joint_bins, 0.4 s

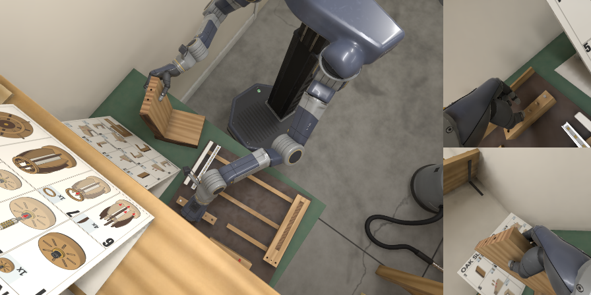R joints 58 33 -84 112 -14 -47 128, 585 -126 1113, 72 65 -24, 67 -74 0, 22, tips 16 26 124, 21 64 126, 5 64 125, -13 64 122, -27 64 109. L joints 23 57 -39 53 19 -66 24, 707 282 966, 1 -1 -100, -97 -25 -1, 8, tips 15 -31 124, 15 -63 125, 6 -44 75, -10 -40 66, -21 -39 59. Torso joints 656. Base. Camera 632 376 2103, -14 -20 -97, -82 57 0

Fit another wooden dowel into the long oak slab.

128 128 128 128 128 128 128 20 128 128 128 128 128 128 128 128 128 128 128 128 128 128 128 125 126 127 120 126 135 128 21 128 128 128 128 128 128 128 128 128 128 128 128 128 128 128 128 128 128 128
